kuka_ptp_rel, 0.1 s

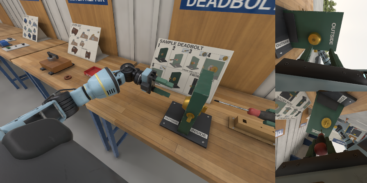R joints 68 31 -17 73 -59 85 76, 579 -204 192, 3 100 -6, -82 -1 -58, 29. L joints 75 41 -46 83 -42 64 5, 557 123 180, -1 -100 -9, -18 -9 98, 54. Torso joints 432. Base. Camera 173 44 491, 65 39 -65, 52 -86 0

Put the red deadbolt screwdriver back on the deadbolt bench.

R: PTP_REL {A1 2.80, A2 -0.05, A3 -0.21, A4 0.37, A5 -0.02, A6 -0.12, A7 0.50}
R: GRIP(0.0)
L: PTP_REL {A1 2.68, A2 1.15, A3 -0.08, A4 1.51, A5 -2.42, A6 0.79, A7 -0.39}
